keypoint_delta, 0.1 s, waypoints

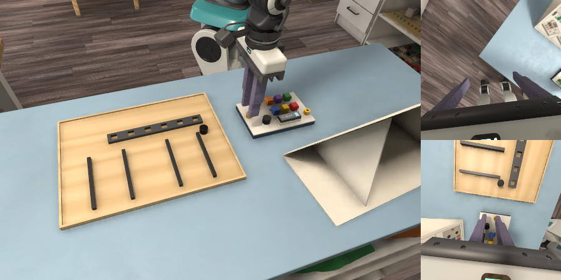R 106 474 512, 0 100 0, -32 0 95, 27. L 520 319 903, 0 100 0, -41 0 -91, 128. Base. Camera 552, 2 76 65, 100 -3 0

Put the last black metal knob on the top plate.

R415508485498501500499501500 L500500500 B500500500
